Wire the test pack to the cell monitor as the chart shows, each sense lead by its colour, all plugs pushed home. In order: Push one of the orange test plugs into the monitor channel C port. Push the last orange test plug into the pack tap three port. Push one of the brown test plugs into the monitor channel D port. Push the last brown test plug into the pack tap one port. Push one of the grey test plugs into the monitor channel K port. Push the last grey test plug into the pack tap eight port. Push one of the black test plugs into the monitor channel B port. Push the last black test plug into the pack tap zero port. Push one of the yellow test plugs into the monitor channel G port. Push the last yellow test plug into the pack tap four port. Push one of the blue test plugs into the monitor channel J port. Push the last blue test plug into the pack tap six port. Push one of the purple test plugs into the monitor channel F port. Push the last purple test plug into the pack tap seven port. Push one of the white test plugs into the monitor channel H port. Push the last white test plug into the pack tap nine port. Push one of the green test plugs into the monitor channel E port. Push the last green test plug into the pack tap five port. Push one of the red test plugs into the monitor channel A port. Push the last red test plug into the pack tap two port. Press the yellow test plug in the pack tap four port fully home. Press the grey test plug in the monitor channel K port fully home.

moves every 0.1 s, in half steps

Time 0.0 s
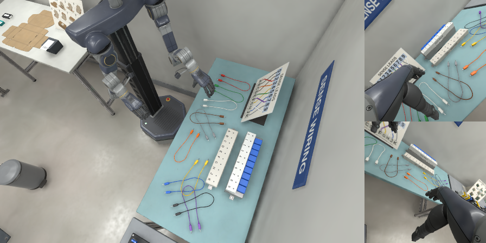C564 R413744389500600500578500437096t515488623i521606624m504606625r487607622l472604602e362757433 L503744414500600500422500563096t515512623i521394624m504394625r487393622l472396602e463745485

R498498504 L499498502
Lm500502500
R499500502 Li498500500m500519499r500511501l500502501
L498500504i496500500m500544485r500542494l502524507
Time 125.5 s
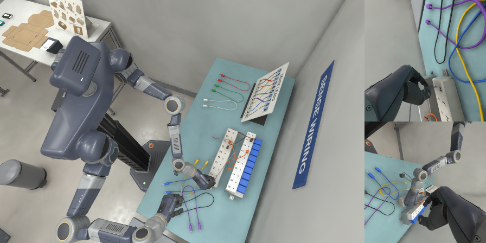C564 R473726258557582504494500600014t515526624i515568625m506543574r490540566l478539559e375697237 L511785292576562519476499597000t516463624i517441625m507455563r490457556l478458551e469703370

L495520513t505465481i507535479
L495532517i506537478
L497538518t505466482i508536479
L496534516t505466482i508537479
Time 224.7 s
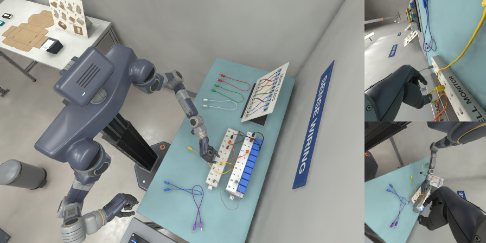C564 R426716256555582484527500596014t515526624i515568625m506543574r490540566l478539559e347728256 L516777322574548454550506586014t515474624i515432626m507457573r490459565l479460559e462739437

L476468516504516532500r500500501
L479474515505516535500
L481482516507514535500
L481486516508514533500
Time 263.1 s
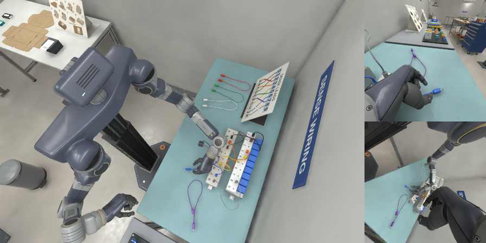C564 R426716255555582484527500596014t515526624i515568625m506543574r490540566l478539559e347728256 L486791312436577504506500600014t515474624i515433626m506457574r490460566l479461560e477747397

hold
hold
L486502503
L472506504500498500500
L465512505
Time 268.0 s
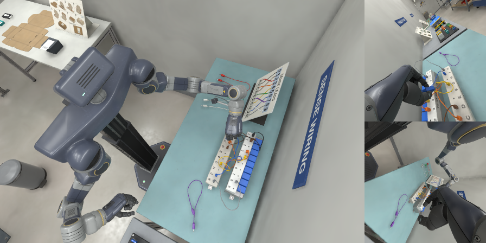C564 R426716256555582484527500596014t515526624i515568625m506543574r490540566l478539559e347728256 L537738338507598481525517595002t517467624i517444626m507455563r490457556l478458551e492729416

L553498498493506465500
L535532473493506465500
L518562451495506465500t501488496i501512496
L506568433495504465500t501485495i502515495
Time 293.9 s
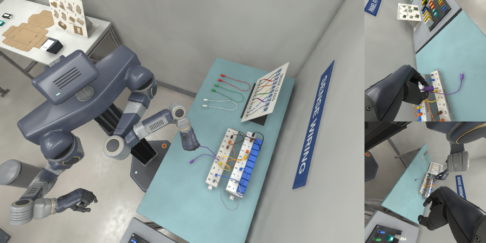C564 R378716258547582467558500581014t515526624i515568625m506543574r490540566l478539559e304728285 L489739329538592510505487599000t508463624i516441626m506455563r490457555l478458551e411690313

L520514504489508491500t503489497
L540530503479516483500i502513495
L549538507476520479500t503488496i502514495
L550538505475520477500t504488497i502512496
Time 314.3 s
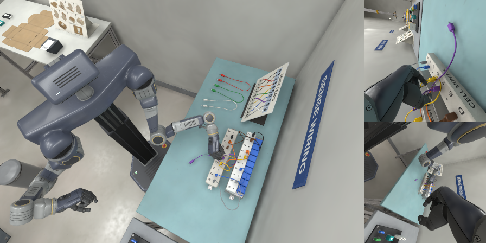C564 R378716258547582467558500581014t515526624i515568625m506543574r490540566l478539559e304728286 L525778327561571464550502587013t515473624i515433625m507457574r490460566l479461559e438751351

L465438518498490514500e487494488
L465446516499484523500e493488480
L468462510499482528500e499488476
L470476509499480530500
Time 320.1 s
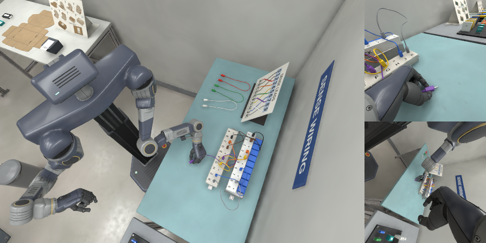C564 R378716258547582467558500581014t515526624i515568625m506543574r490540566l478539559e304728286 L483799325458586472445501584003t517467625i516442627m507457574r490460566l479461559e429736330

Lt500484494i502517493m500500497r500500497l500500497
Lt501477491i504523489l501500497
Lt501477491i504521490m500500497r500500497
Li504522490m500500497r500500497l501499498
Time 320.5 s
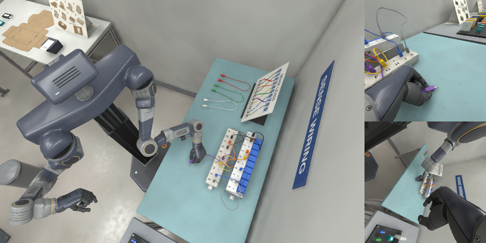C564 R378716258547582467558500581014t515526624i515568625m506543574r490540566l478539559e304728286 L483799325458586472445500584001t517466624i516445625m507456571r490460563l479461557e429736330

Lm500500497r500500497l500500498
Lm500500497r500500497l500500498
L499500502m500500497r500500497l500500498
L499480502501502498500
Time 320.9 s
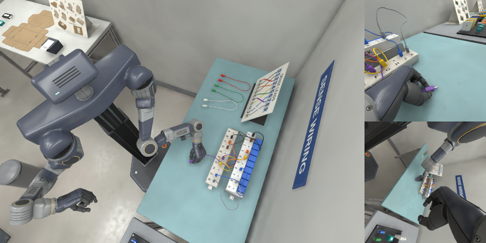C564 R378716258547582467558500581014t515526624i515568625m506543574r490540566l478539559e304728286 L483799325458587473445500584001t517466624i517444626m507456567r490460559l479460554e429736330

L501454498501504492500m500500497r500499498l500499498
L507428488501508483500t501484495i502516494m500500497
L512412475500514474500t501490497i501511496r499499498l500499498
L520412461501516470500t501487496i501514495m500499498r499499499l500499499e478478485
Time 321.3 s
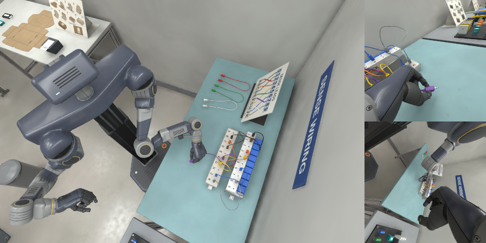C564 R378716258547582467558500581014t515526624i515568625m506543574r490540566l478539559e304728286 L485786322468591476451506587001t516466624i517443626m507456564r490459557l479459552e424733328

L527418450501516472500t501485495i501516494e485478485
L532422444501514472500t501487496i501514495r500498499e490482487
L534426443501514472500t501488497i502512496e494486489
L534428443501514472500t501489497i502511496e500486489
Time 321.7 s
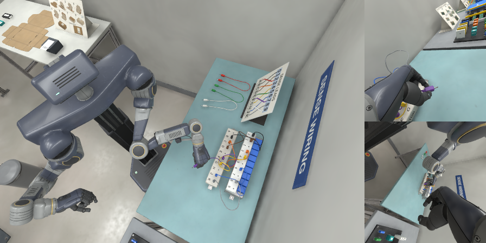C564 R378716258547582467558500581014t515526624i515568625m506543574r490540566l478539559e304728285 L492769310485597480464514592002t516466624i516443626m507455562r490457556l478458551e421729325

L534426443501514472500t501488496i502513495e505484489
L532428442501514472500t502486495i503515494e510484487
L532428442501516472500t502483494i503517493e512484486
L534428443500516470500t502481493i503519492e515482485
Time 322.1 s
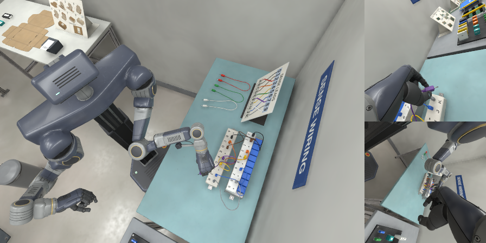C564 R378716258547582467558500581014t515526624i515568625m506543574r490540566l478539559e304728286 L499755298501598481476518595002t516466624i517444626m507455562r490457556l478458551e423725322

L536430443500514470500t501483495i502516494e518480483
L536434443501514470500t501481493i503518492e521482485
L538442449500516468500t502479492i504521491e524486488
L539464462500516468500t502477491i504523490e523496496
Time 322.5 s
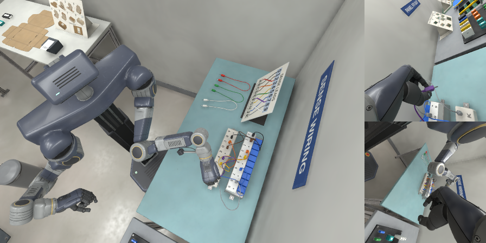C564 R378716258547582467558500581014t515526624i515568625m506543574r490540566l478539559e304728286 L507740285521596481492521597001t516466624i516444626m507455562r490457556l478458551e428721319

L542490476500516468500
L545522497500516468500
L548548515500516468500
L551560529500516468500
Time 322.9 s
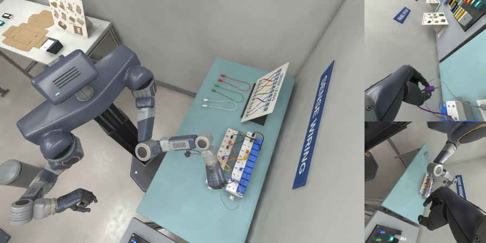C564 R378716258547582467558500581014t515526624i515568625m506543574r490540566l478539559e304728286 L518740280541588478509520598001t516465624i518444626m507455562r490457556l478458551e433727323

L553562539500518468500t503480493i501522491e524546536
L556548549500518468500t504478491i502524489e530536532
L556532553500516468500t504480492i501522490e535532531
L556520553500516468500t503486496i499515494e538526529
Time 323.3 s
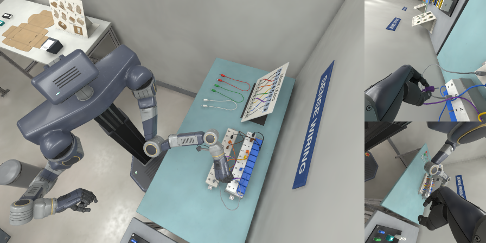C564 R378716258547582467558500581014t515526624i515568625m506543574r490540566l478539559e304728286 L532752290560574471528514595001t516466624i517444626m507455562r490457556l478458551e440736330

L553518550502516468500t503490497i501511496e538522529
L541540536502516468500i502510496e523526533
L528564520501516470500e508530538
L517562511500510478500t500488496i502512496e501524529
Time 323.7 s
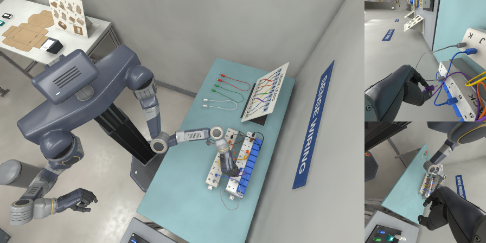C564 R378716258547582467558500581014t515526624i515568625m506543574r490540566l478539559e304728286 L542760297572559464542505591002t518466624i516443626m507455562r490457556l478458551e445742337

L509548504500504489500t500489497i502511497
L502526501i502511496
hold
hold
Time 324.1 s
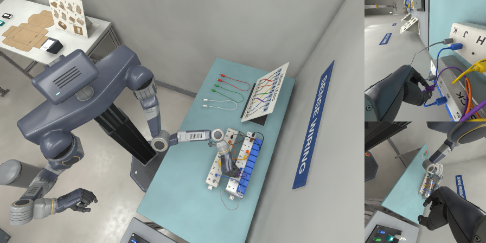C564 R378716258547582467558500581014t515526624i515568625m506543574r490540566l478539559e304728286 L543767297574556462544503590002t518466624i517443626m507455562r490457556l478458551e445744339

hold
L501502503501500492500
L502504501503500486500
L499504502502500490500
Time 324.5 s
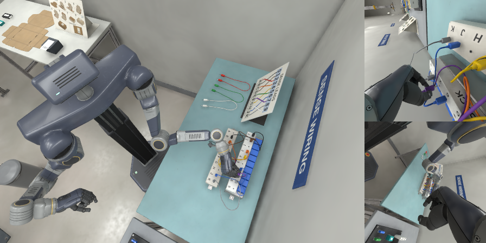C564 R378716258547582467558500581014t515526624i515568625m506543574r490540566l478539559e304728286 L544767297577553463544499590002t518466624i517443626m507455562r490457556l478458551e443745341

L499504502
L501506503500500500500
L501508503
L500508504
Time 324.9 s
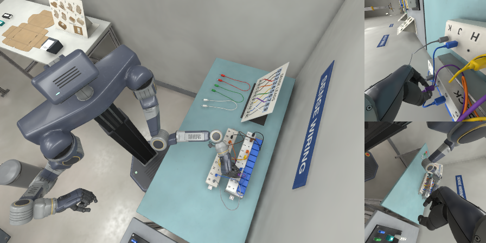C564 R378716258547582467558500581014t515526624i515568625m506543574r490540566l478539559e304728286 L544769297577552463544498590002t518466624i517443626m507455562r490457556l478458551e443745341

L500508504
L498506504
Lt500488496i501513496
Lt501486495i502515494
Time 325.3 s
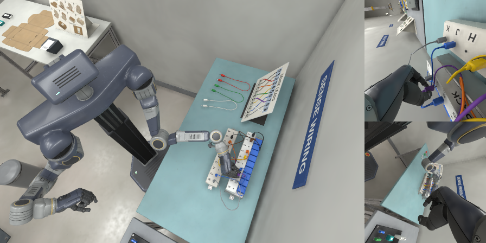C564 R378716258547582467558500581014t515526624i515568625m506543574r490540566l478539559e304728286 L543770297577551463544498590002t517466624i516443626m507455562r490457556l478458551e443746342

Lt501484494i503517493
L501502503t502479492i504523490m500500501
L503510508t504468485i507532483
L506520511t504463481i507537478
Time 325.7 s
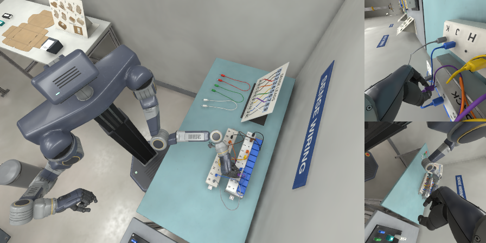C564 R378716258547582467558500581014t515526624i515568625m506543574r490540566l478539559e304728286 L544770297577551463544498590001t517465624i517443626m507455563r490457556l478458551e443746342

L507532514
L507538514i508537478
L507534516e504500502
Lt506465482i509540477
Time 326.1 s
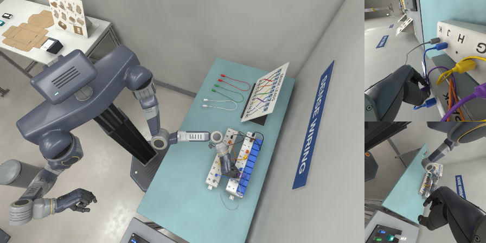C564 R378716258547582467558500581014t515526624i515568625m506543574r490540566l478539559e304728286 L544775298577551462545499589000t515462623i516441626m507455563r490457556l478458551e444746343

hold
hold
L506508511
Li509543475m500500499
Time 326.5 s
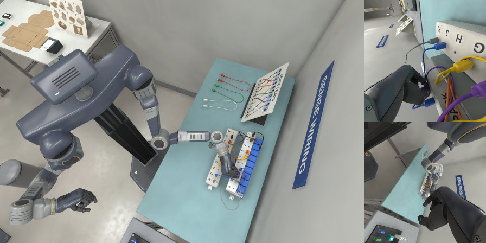C564 R378716258547582467558500581014t515526624i515568625m506543574r490540566l478539559e304728286 L544775298577551462545499589000t515460623i515439627m507455563r490457556l478458551e444746343

L505506509t504469484i508541478
L500504504t503478490i507534484m500500502r500501502l500501501
L498500499500500500500t501495498i503513495m500501504r500501503l500501503
L498500499t500508501i500498498m499501509r500502508l501502507
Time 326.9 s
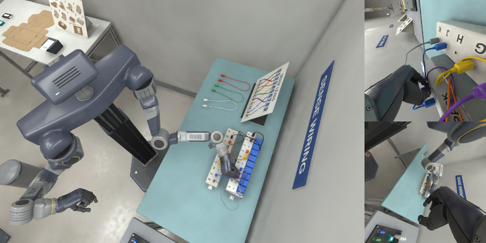C564 R379716258547582467558500581014t515526624i515568625m506543574r490540566l478539559e304728286 L544775298577551462545499590000t516463623i516440626m507456566r490458558l478460553e443746343

Lt499509501i499495498m499501506r500501505
Lt499509501i499495499
Lt499505501m500500502r500500502l500500502
Lt500503501i500497501m500500502
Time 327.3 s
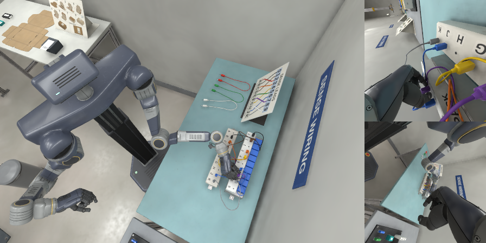C564 R378716258547582467558500581014t515526624i515568625m506543574r490540566l478539559e304728286 L544775297577551462545499589009t515470624i515436625m506457572r490459564l479461559e443746343

Lm500500502r500500502
Lm500500502r500500502
Lt500502500i499499500
L498492504t500506500i499496500
L493476508t499507500i499495500
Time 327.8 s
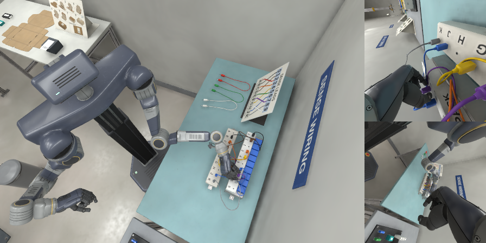C564 R378716258547582467558500581014t515526624i515568625m506543574r490540566l478539559e304728286 L543774298577551462545499589012t516472624i515433625m506457574r490459566l479461559e443746343

L487454516t499507500i500497500
L477430530i500501500e487500499
L471418544499500502500t499505501e490500498
L469424561501500507500t500499500e498500499
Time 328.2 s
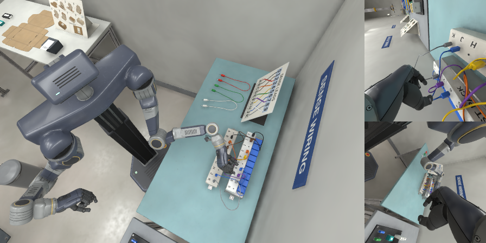C564 R378716258547582467558500581014t515526624i515568625m506543574r490540566l478539559e304728286 L538759305577552462545499590019t515478624i515432625m506457574r490459566l479461559e440747343

L471438570504498512500t500497500i500501500e512496496
L479456572508496523500t500496500
L484470571509496532500
L486478576509494536500
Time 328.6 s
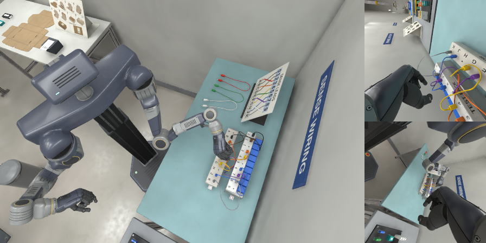C564 R378716258547582467558500581014t515526624i515568625m506543574r490540566l478539559e304728286 L533751320567567468542502591014t515474624i515432625m506457574r490459566l479461559e446745342

L486486581511494537500e563476489
L487494585511494537500
L493496581510494532500e562508543
L496498568507496525500e544542598
